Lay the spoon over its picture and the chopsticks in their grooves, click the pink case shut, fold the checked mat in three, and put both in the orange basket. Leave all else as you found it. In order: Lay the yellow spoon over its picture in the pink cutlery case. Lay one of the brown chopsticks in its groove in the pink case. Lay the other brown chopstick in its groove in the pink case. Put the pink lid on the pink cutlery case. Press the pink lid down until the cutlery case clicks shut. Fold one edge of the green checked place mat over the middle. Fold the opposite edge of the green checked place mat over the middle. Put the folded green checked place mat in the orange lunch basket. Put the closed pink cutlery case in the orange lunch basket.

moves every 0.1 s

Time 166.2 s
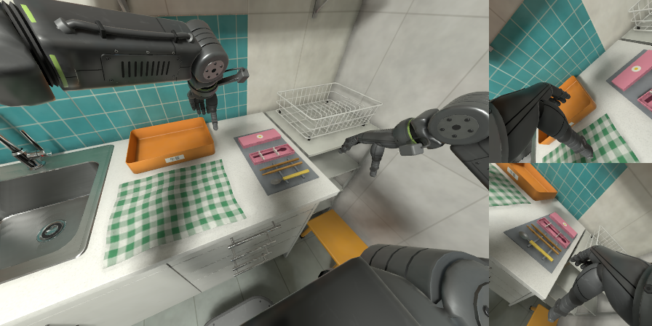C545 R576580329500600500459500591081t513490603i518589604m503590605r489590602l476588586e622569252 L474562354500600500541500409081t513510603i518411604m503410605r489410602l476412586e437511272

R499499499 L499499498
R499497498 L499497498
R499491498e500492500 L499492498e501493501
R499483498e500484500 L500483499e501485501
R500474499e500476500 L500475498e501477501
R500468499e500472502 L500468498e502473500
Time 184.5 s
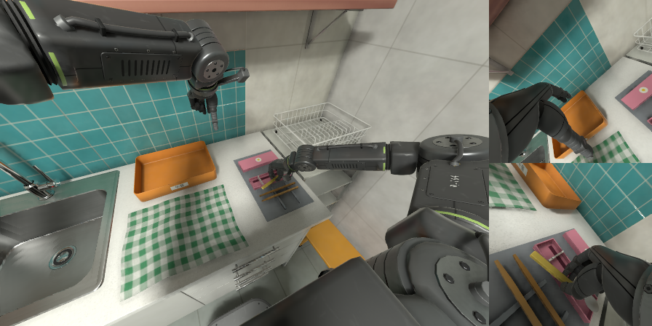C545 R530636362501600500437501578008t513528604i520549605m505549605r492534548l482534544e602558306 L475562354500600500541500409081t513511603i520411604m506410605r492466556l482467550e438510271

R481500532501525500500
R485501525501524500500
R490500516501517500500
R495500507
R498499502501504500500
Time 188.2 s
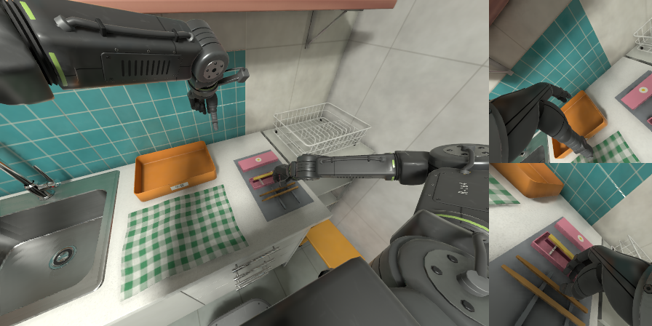C545 R535636354501600500459500591014t513526605i520553605m505553605r492534555l482533550e606560301 L475562354500600500541500409081t513511603i520411604m506410605r492466556l482467550e438510271

R499506497
R499512495
R499515494
R500513494
R501510495e497499504
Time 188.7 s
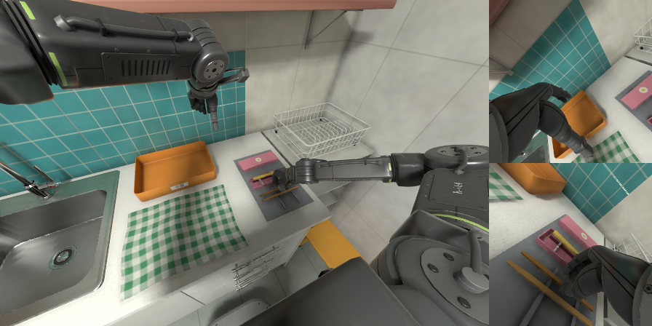C545 R535640353500600500459501591014t513526605i520553605m505553605r492534555l482533550e605562302 L475562354500600500541500409081t513511603i520411604m506410605r492466556l482467550e438510271

R501509495e497501503
R501506497e499499502
hold
hold
Rt500504499i500498500m500498500
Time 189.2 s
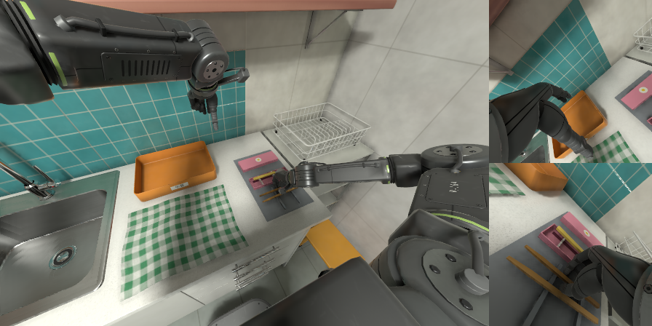C545 R535643352500600500459500591014t513526605i520553605m505553605r492534555l482533550e604562303 L475562354500600500541500409081t513511603i520411604m506410605r492466556l482467550e438510271

Rt500507499i500496500m500496500
hold
Rt500504500i500496500m500496500
Ri500496500m500496500
Rt500499500i499500500m501500500
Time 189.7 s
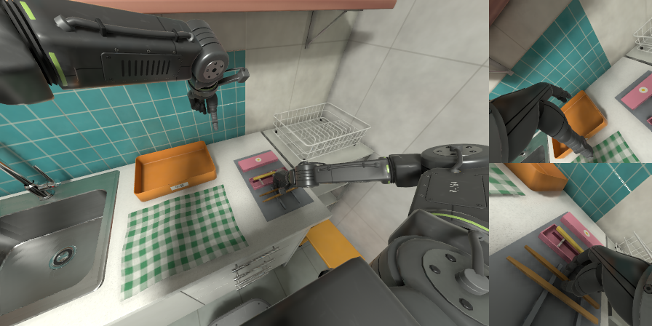C545 R535643352500600500459500591005t513531605i520548606m505548605r492534555l482533550e604562303 L475562354500600500541500409081t513511603i520411604m506410605r492466556l482467550e438510271

Rt501505498i499499499m500499499r500500499l500500499
Rr500500497l500500498
R499498499t500506498i500498499m499498499
R499489500l500500498
R497481503t500504499m500497499r500500498l500500498
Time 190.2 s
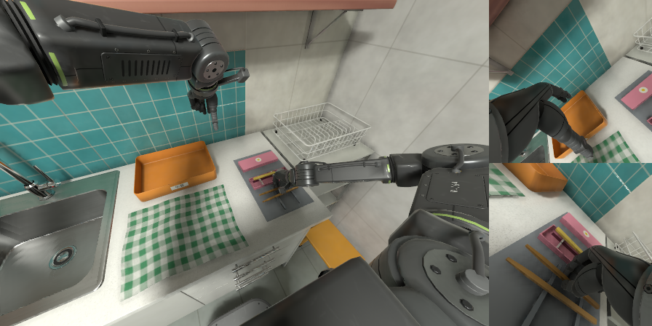C545 R535641353500600500459501591004t513532604i520549605m505549605r492534553l482533547e604561303 L475562354500600500541500409081t513511603i520411604m506410605r492466556l482467550e438510271

R493480515
R490485527
R488493531
R489498528501500500500r500501499l500501499
R492500518
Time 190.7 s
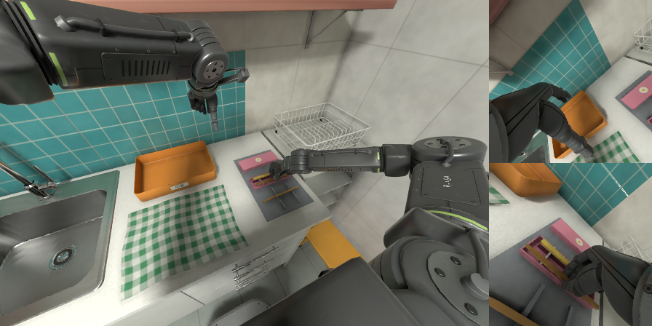C545 R531637363501600500459501591004t513532604i520549605m505548605r492535551l482534546e601560307 L475562354500600500541500409081t513511603i520411604m506410605r492466556l482467550e438510271

hold
hold
hold
hold
hold
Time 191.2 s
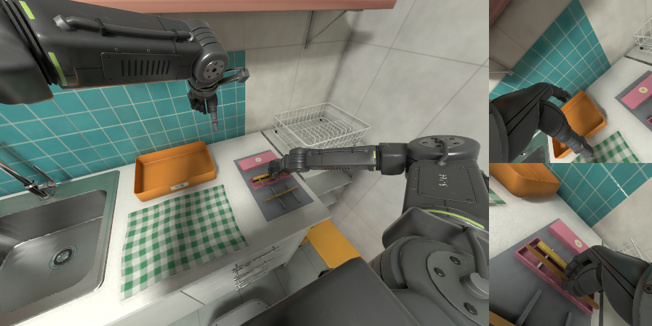C545 R531638364500600500459500591004t513532604i520549605m505548605r492535550l482534545e599561308 L475562354500600500541500409081t513511603i520411604m506410605r492466556l482467550e438510271

R499502499500499499500
R500504499501498498500
R500507499
R500507499t500503499i500498500m500498499
R500505499t500501500i500499500m500499500
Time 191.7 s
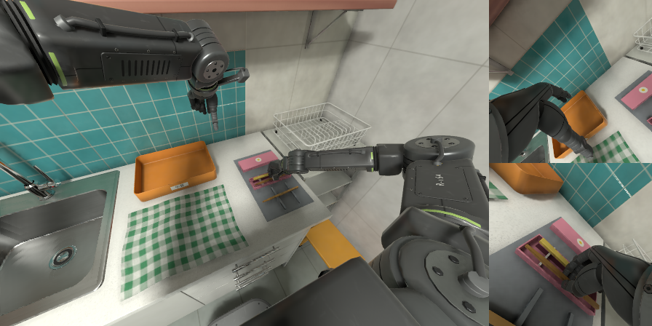C545 R531640365502600501457500590004t513532604i520549605m506548605r492535550l482534545e598561309 L475562354500600500541500409081t513511603i520411604m506410605r492466556l482467550e438510271

Rt500499500i500501500m500501500
Rt500499500i500502500m500502500
Rt500498500i500503500m500502500
hold
Rt500498500i500501500m500501500r500500501l500500501
Rt500498500r500500502l501499502
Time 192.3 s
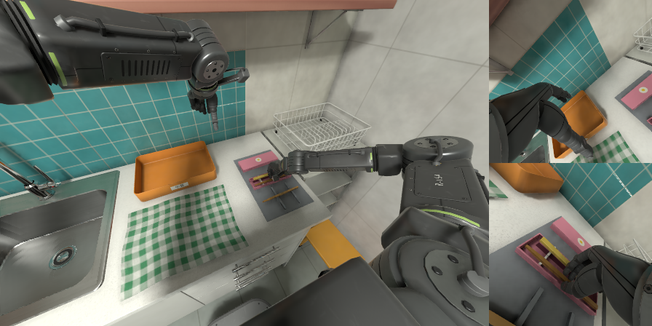C545 R531640365502600501457500590009t512529604i520552605m506551605r492535551l482534546e598562309 L475562354500600500541500409081t513511603i520411604m506410605r492466556l482467550e438510271

R500498498t500496500i500501500m500502500r500500503l501499503
R502490497t500496500i500503500m500504500r500500502
R507481495r500500502l500499502
R522481488500501501500t500498500
R537488481l500500501
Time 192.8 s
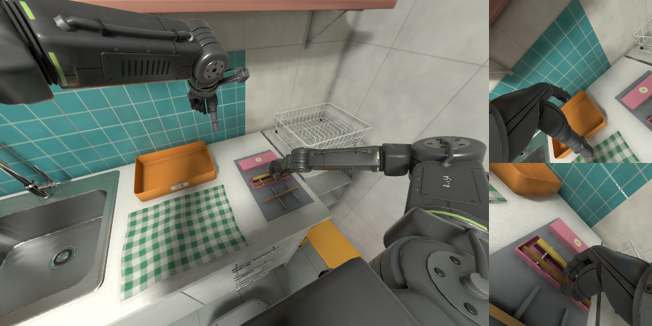C545 R534636363502600501458500591017t512525604i520554605m506555605r492535554l482532549e602560306 L475562354500600500541500409081t513511603i520411604m506410605r492466556l482467550e438510271

R547494477499501501500r500499501l500500501
R548498476
R540501480
R530503484499501500500
R517503490
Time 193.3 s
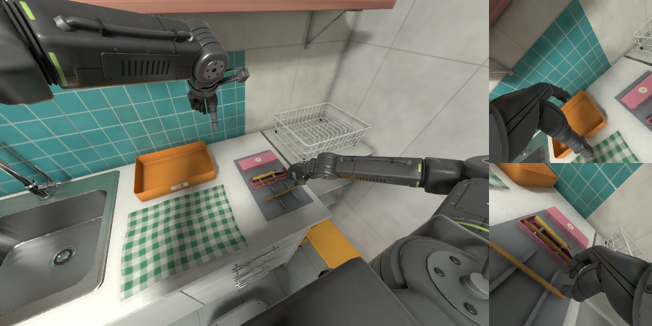C545 R551635356501600500459500591018t512524604i520555605m506555605r492534555l482532550e613559291 L474562354500600500541500409081t513511603i520411604m506410605r492466556l482467550e438510271

R508501495
R502500497500500500500
hold
hold
hold
R500507498500499500500
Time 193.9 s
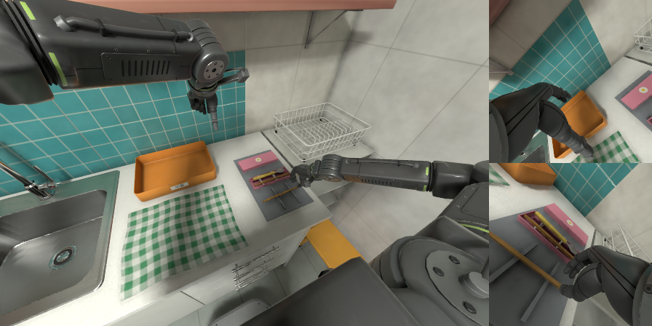C545 R553636355501600500459500591018t512524604i520555605m506555605r492534555l482532550e614559289 L475562354500600500541500409081t513511603i520411604m506410605r492466556l482467550e438510271

R500514498500498500500
R501519498500497500500
R501518498
R501513497
hold
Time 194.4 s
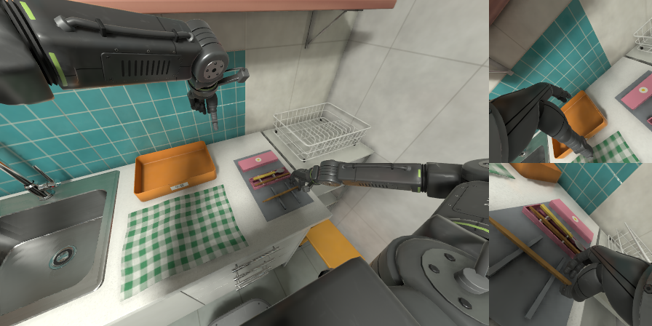C545 R554643354501600500456500590018t512524604i520555605m506555605r492534555l482532550e613560291 L475562354500600500541500409081t513511603i520411604m506410605r492466556l482467550e438510271

R499502498
Rt500502500i500498500m500497500
Rt500505500i500496500m500495500
Ri500495500m500495500
Rt500504500i500495500m500495500
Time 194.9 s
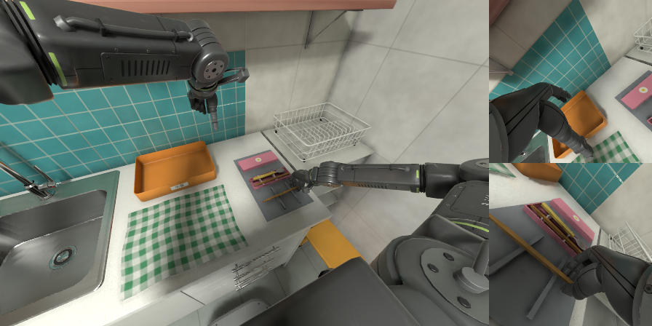C545 R553643354501600500456500590010t512528604i520551605m506551605r492534555l482532550e613560292 L475562354500600500541500409081t513511603i520411604m506410605r492466556l482467550e438510271

Rt500504500i500495500m500495500
Rt500504500i500495500m500495500
Rt500501500i500495500m500494500
Rt501503499i499498499m499498499
R500497499t501507498r500500498l500501498
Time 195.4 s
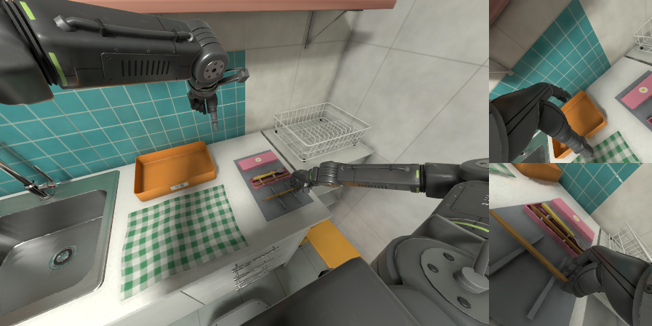C545 R553643354500600500456500590004t512529605i521546606m506545606r492534555l482532550e613560292 L475562354500600500541500409081t513511603i520411604m506410605r492466556l482467550e438510271

R500489499l501500498
R499480501t501508498i499497499m500497499r500500497l501500498
R494477511t500507498i499495499m500496498l500500498
R490479524500501501500
R484486538r500501498
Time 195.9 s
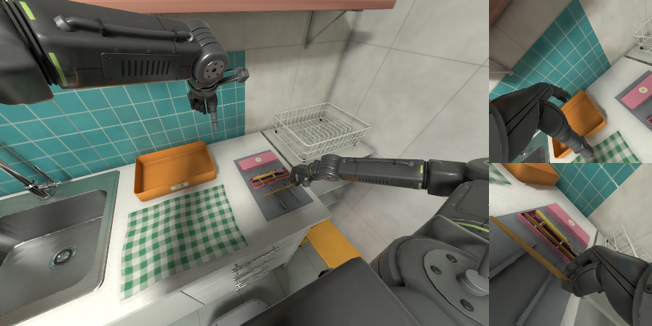C545 R552637358500600500457500590003t512531605i520547606m505546605r492534552l482533547e612559292 L474562354500600500541500409081t513511603i520411604m506410605r492466556l482467550e438510271

R480492549500502500500e473498540
R479497550m500496499l500501499e469497542 Le500504502
R481499546
R485500538501501500500
R488499529
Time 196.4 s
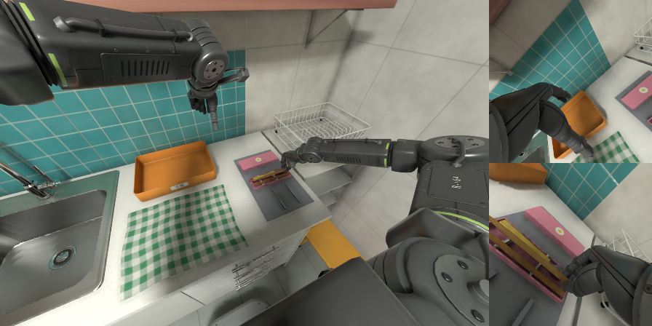C545 R545636376500600499458501591003t512531605i520547606m505546606r492535550l482534546e601558306 L475561354500600500541500409081t513511603i520411604m506410605r492466556l482467550e438511271

R492499517
hold
hold
hold
hold
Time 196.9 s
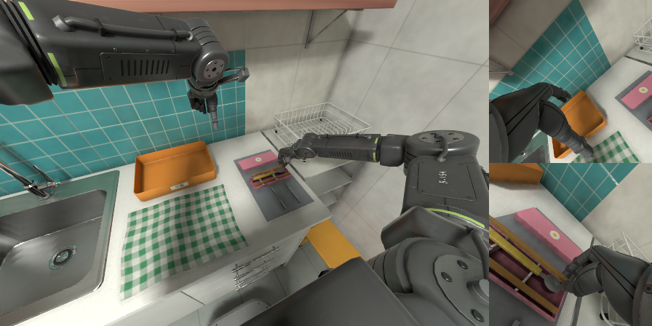C545 R543636381500600500458500591003t512531605i520547606m505546606r492535550l482534546e598559310 L475561354500600500541500409081t513511603i520411604m506410605r492466556l482467550e438511271

R503497490502500497500
R506496483503500495500
R508498480503499494500
R506501483503499495500
R503502489
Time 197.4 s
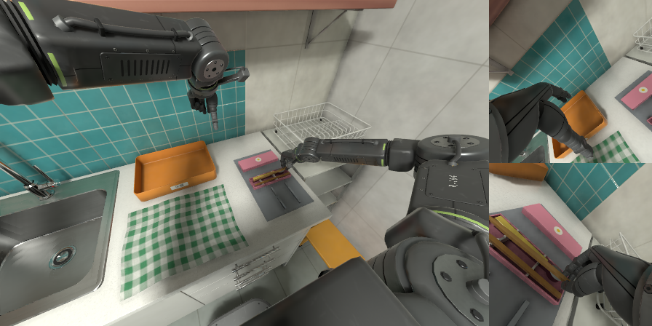C545 R545636376506600503458499591003t512531605i520547606m505546606r492535550l482534546e601559306 L475561354500600500541500409081t513511603i520411604m506410605r492466556l482467550e438511271

R501502494
R500503497500500499500
R500506498t500505499i500497499m500497499
Rt500502500i500499500m500499500
Rt500499500i500501500m500501500
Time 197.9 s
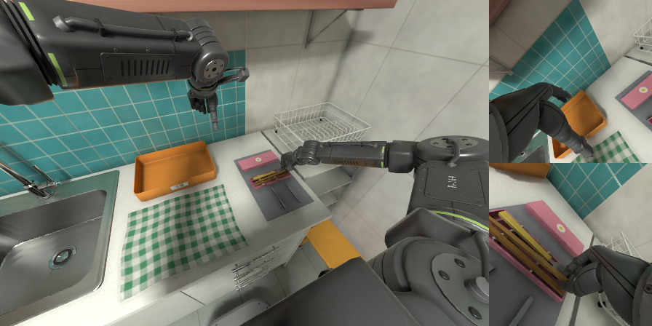C545 R546638375507600503458500591004t512530605i520547606m506547606r492535550l482534546e601559306 L475561354500600500541500409081t513511603i520411604m506410605r492466556l482467550e438511271

Ri499502500m500501500
Rt500498500i500502500m500502500
Rt500498500i500503500m500503500
Rt500496500i500504500m500504500
Rt500499499m500504499r500500502l500500501
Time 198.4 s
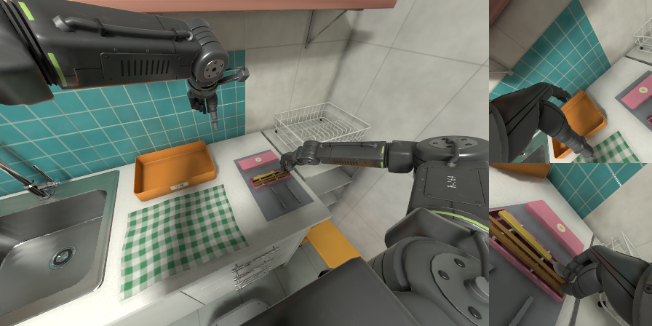C545 R546638375507600503458500591012t512526605i520551606m506551606r492535550l482534546e601559306 L475561354500600500541500409081t513511603i520411604m506410605r492466556l482467550e438511271

Rm500502499r500499503l501499502
Rt501501500l501499503
R499498498r500499502
R497490500i500499499r500500502
R495483502500500501500t500498500i500502500m500502500l500500501
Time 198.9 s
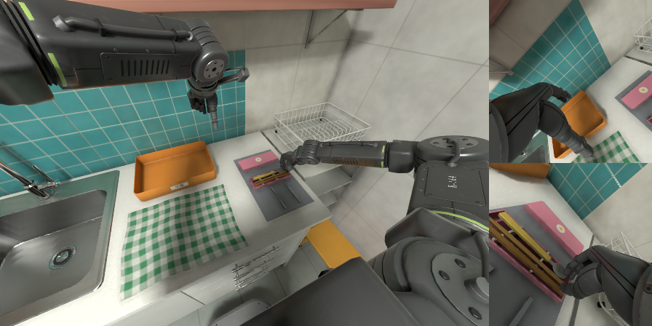C545 R545636375507600504458500591012t513527605i520552605m506552605r492534554l482533549e601559306 L475561354500600500541500409081t513511603i520411604m506410605r492466556l482467550e438511271

R489483506499500501500t500492500i500508500m500508500l500500501
R483488510t500487500i500513500m500513500l500500501
R479494513499500501500t500483500i500516500m500516500r500500501
R477497514t500482500i500517500m500517500e480496519
R477499515500499501500t500482500i500517500m500516500
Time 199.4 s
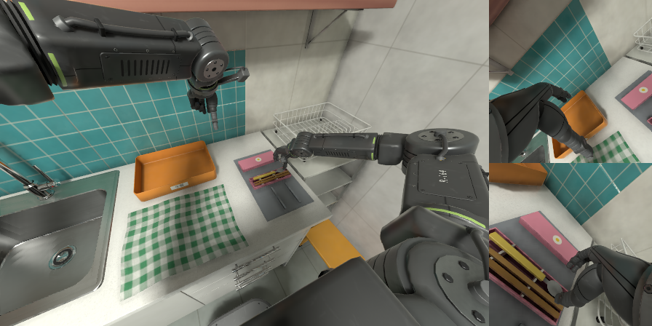C545 R538633380505600502458501591054t512507605i520573606m506573606r492534556l482533550e597558310 L475561354500600500541500409081t513511603i520411604m506410605r492466556l482467550e438511271

R477498515500499502500
R477498514
R477499514
R477499514500500501500
R477499514500500501500
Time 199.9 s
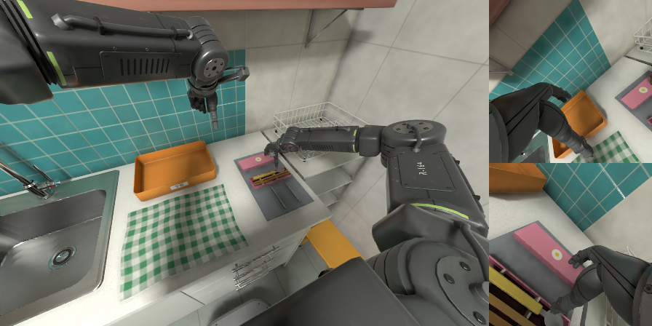C545 R529632387503600501457500590071t512497605i520581606m506580605r492534556l482533550e588557317 L475561354500600500541500409081t513511603i520411604m506410605r492466556l482467550e438511271

R477499514
R477499514500500501500
R477499514499500502500
R477501514
R479504513
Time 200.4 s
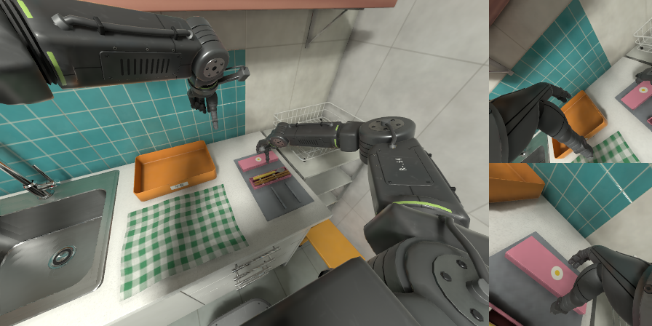C545 R520633393502600500457501590071t512497605i520581606m506581605r492534556l482533550e579559322 L475561354500600500541500409081t513511603i520411604m506410605r492466556l482467550e438511271

R482508511500499501500
R488507507
hold
hold
hold
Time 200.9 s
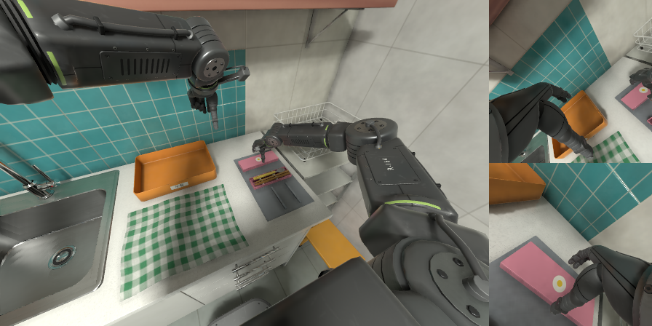C545 R516635396501600500456501590071t512497605i520581606m506581605r492534556l482533550e573561324 L475561354500600500541500409081t513511603i520411604m506410605r492466556l482467550e438510271

hold
hold
R499506498
R499514498501501500500
R500519497
R500519497
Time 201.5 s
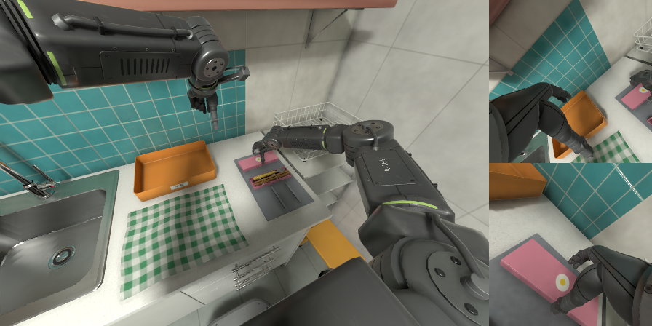C545 R516639396501600500457500590071t512497605i520581606m506581605r492534556l482533550e572563324 L475561354500600500541500409081t513511603i520411604m506410605r492466556l482467550e438511271

R500513497500500501500
hold
hold
Rt500501500i500498500m500498500
Rt500507500i500493500m500492500
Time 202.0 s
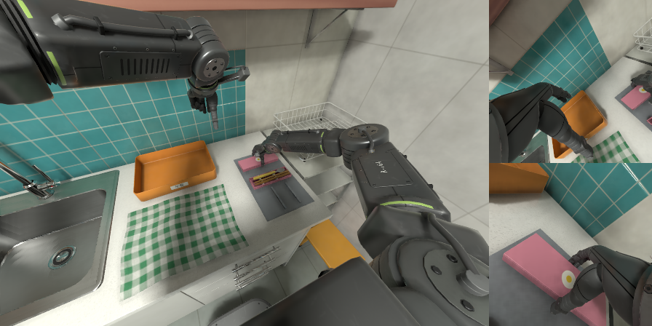C545 R516642395500600500457500590071t512497605i520581606m506580605r492534556l482533550e572565324 L475561354500600500541500409081t513511603i520411604m506410605r492466556l482467550e438510271

Rt500510500i500490500m500494500
Rt500509500i500497500m500495500
Rt500499500i500501500m500499500
Rt501510500i500496500m499494499r500500499l500500499
Rt501522499i499488500m499488498r500500497l500500498
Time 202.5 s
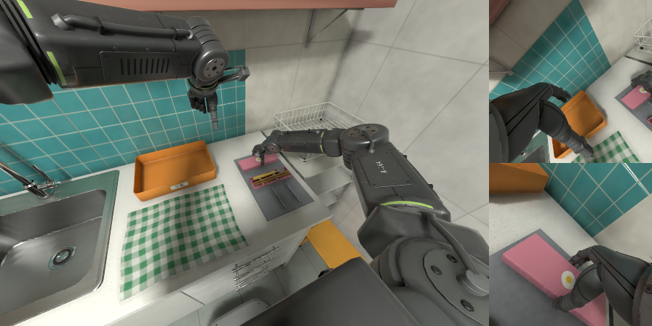C545 R516642395500600500457500590060t513502605i520576606m505575605r492534556l482533550e572565324 L475561354500600500541500409081t513511603i520411604m506410605r492466556l482467550e438510271

Rt502531496i499485499m499484497
R499497498l501500498
R499490498t501531495i499484499m500483497r500500498l501501498e499494501
R500482497r500500498e503490500
R502476492502501500500r500500498l500500498e511487497
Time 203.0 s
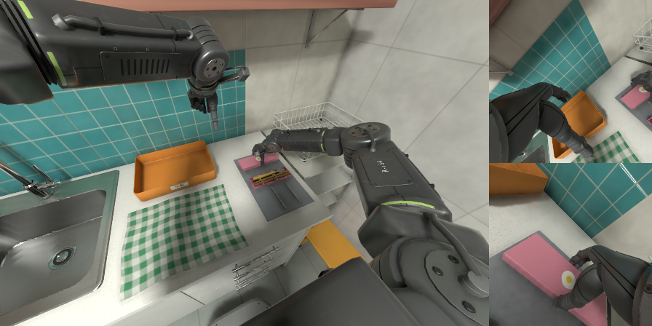C545 R516640395500600500457500590057t513504605i520574605m505574605r492534552l483534547e572563324 L475561354500600500541500409081t513511603i520411604m506410605r492466556l482467550e438511271

R506476484503501501500r500500498l500500498e520486493
R510481474e527490489
R513489466503501501500r500500498l500500498
R512495467504501502500
R510498472
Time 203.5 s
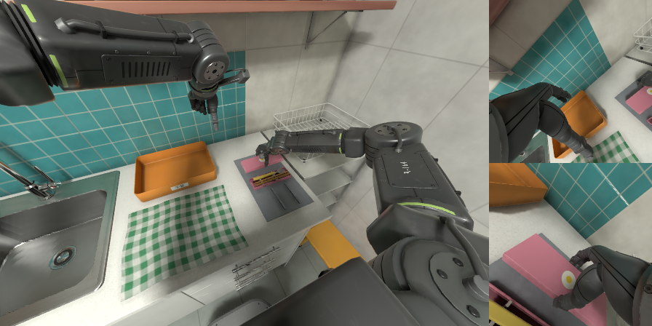C545 R520635386498600505458495591057t513504605i520574605m505574605r492534549l482534544e584561319 L475562354500600500541500409081t513511603i520411604m506410605r492466556l482467550e438511271

R505499482502500501500r499501499l500501499
hold
hold
hold
R500499498r500501499l500501500
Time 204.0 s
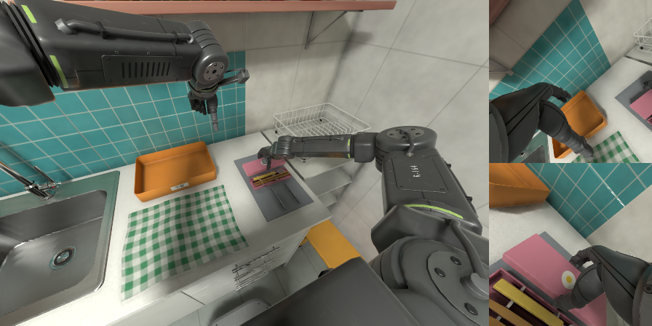C545 R521635382497600506458493591057t513504605i520574605m505574605r491534548l482535543e588561317 L475562354500600500541500409081t513511603i520411604m506410605r492466556l482467550e438511271

hold
R502499493501500501500t501533495i499483499m500482497r500501499
R506499484502500501500
R510499473504500501500
R514498462505500501500
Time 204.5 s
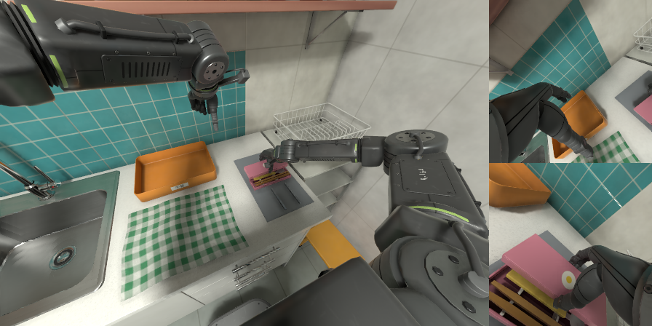C545 R524635377496600509458490590057t512504605i520574606m506574605r491536547l482535543e591562314 L475562354500600500541500409081t513511603i520411604m506410605r492466556l482467550e438511271

R515500461505500502500
R512502467504500502500
R508507478t502534494r500501500
R504512488
R501513494
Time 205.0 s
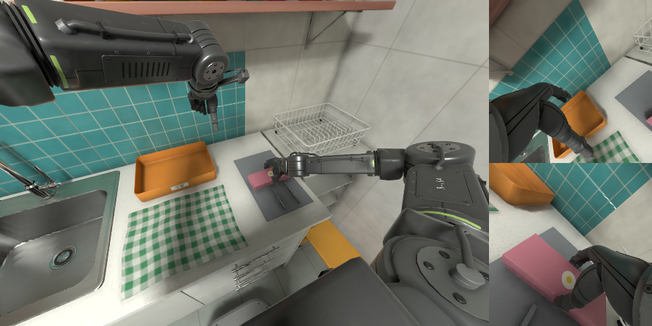C545 R528638367494599513459485590057t512504605i520574606m506574605r492536547l482535543e599564308 L475562354500600500541500409081t513511603i520411604m506410605r492466556l482467550e438511271

hold
R500503498
R501500499
R502499500
R503499501
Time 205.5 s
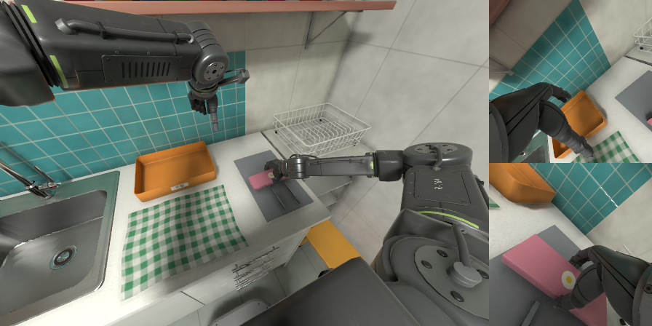C545 R528639367494599513459486590057t512504605i520574606m506574605r492536547l482535543e599564308 L475562354500600500541500409081t513511603i520411604m506410605r492466556l482467550e438511271

R502499502
R501499503
R499499503501500500500t503534494
R498499502
R498499502499500499500
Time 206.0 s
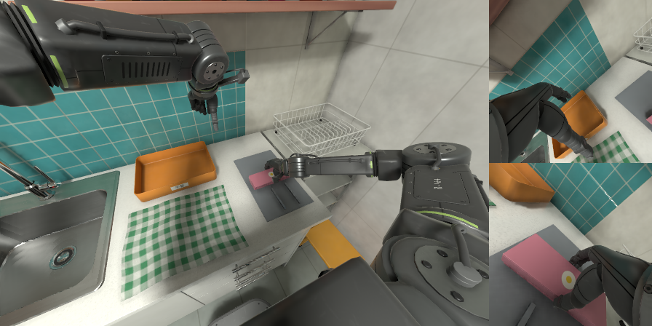C545 R529640369494599514459485590057t512504605i520574606m506574605r492536547l482535543e599564308 L475562354500600500541500409081t513511603i520411604m506410605r492466556l482467550e438511271

R498499501497500499500
R498500501494500498500
R499502501492500497500e490494510
R499502501492500497500
R498501500493500498500
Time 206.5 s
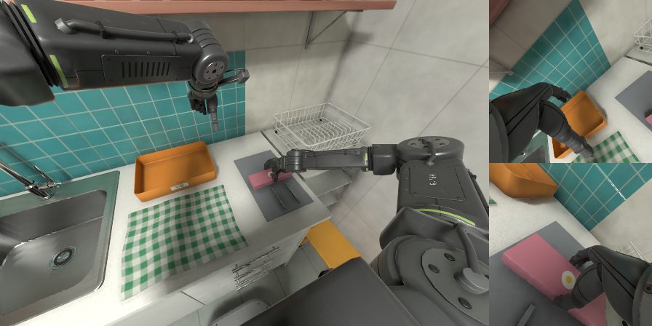C545 R528640369498600505458495591057t513504605i520574606m506574605r492536547l482535543e596563310 L475562354500600500541500409081t513511603i520411604m506410605r492466556l482467550e438511271

R499502499494500498500
R499505499
R499508499
R500511498
R500514498
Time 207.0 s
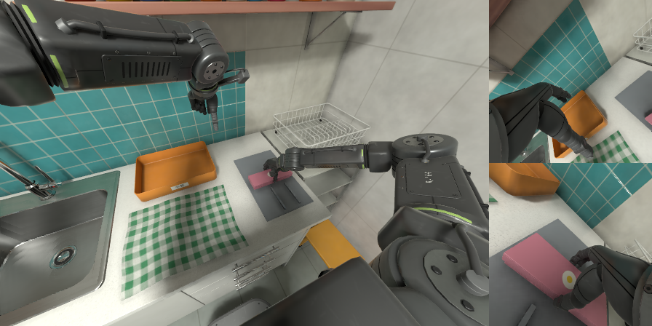C545 R528641370499600501458499591057t512504605i520574605m505574605r492536547l482535543e595562313 L475562354500600500541500409081t513511603i520411604m506410605r492466556l482467550e438511272

R500517499
R500518499
R501518498t503533495i499484499m500484497
Rt503532496i499485499
R501517498t503530496i500486499m500486498
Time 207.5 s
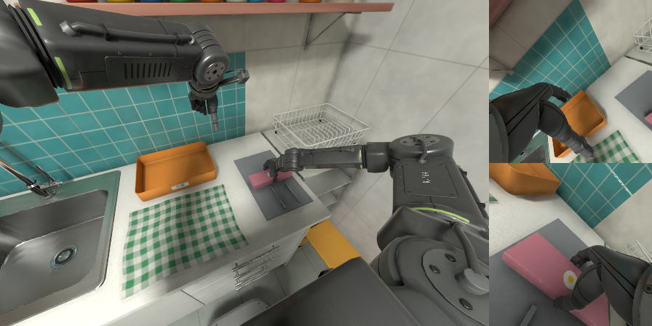C545 R528642371499600501458498591057t512503604i519573605m505573604r492536547l482535543e594563314 L475562355500600500541500409081t513511603i520411604m506410605r492466556l482467550e438512273

R501512498t502529497
R501504498t502528497i500487500m500487499
R501496498t502527498i499488500
R501490498
R500488498
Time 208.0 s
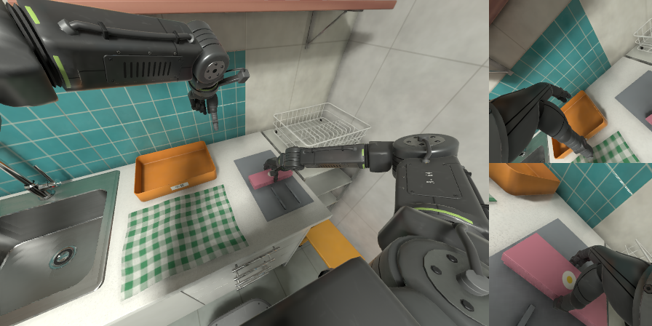C545 R528640370499600500458500591058t512503605i520573605m505573605r492536547l482535543e595562312 L475562354500600500541500409081t513511603i520411604m506410605r492466556l482467550e438511271

R500489497t502532496i499485499m500485498
R499492497t502534495i499484499m499483497
hold
hold
Rm500483497
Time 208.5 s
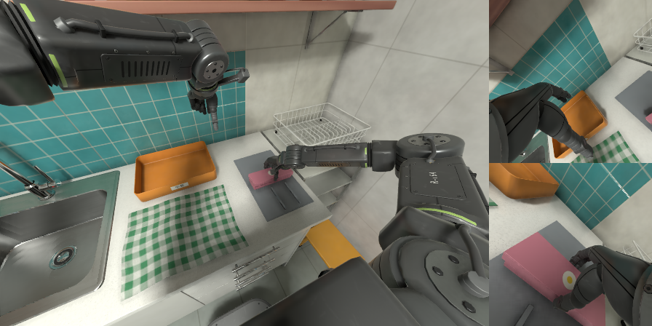C545 R528638370499600500458499591057t512503605i520573605m505573605r492536547l482535543e596561311 L475562354500600500541500409081t513511603i520411604m506410605r492466556l482467550e438511271

hold
Rt502535494
R500498497502500500500t502534495
R500497496505500500500
R499496495509500500500t501533495i499485499m500484497
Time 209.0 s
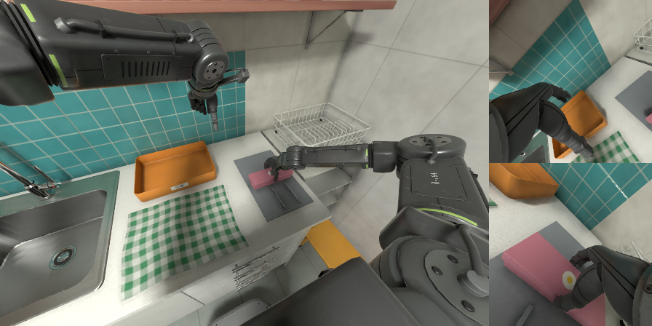C545 R528638369499600503458497591057t512503605i520573606m505573605r492536547l482535543e596562311 L475562354500600500541500409081t513511603i520411604m506410605r492466556l482467550e438511271

R499497494511501501500
R499499494511501501500
R499504495508500501500
R499506496t502532495
hold
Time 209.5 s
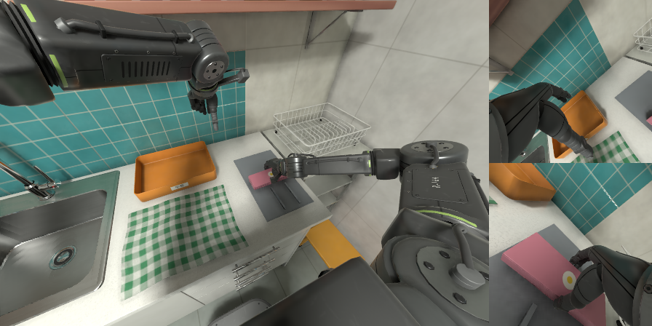C545 R528639368498599515459486590057t511503605i520573606m505573605r492536547l482535543e598564309 L475562354500600500541500409081t513511603i520411604m506410605r492466556l482467550e438511271

R499501499501500500500
R501500500
R502499500
R503499501
R502499501
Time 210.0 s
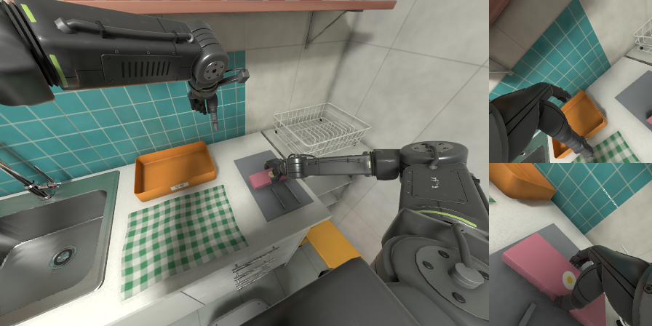C545 R529639369498599515459485590057t512503605i520573606m506573605r492536547l482535543e598564309 L475562354500600500541500409081t513511603i520411604m506410605r492466556l482467550e438511271

R501499502
R499499502e495497505
R498499502
R498499502499500499500
R498500501497500499500
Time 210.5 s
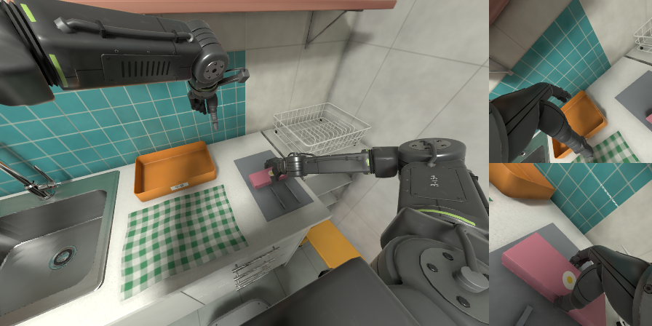C545 R529639370498599514459486590057t512503605i520573606m506573605r492536547l482535543e597563310 L475562354500600500541500409081t513511603i520411604m506410605r492466556l482467550e438511271

R499501501494500498500
R499501501492500497500
R498501501492500497500
R498501500492500498500
R498500499494500498500
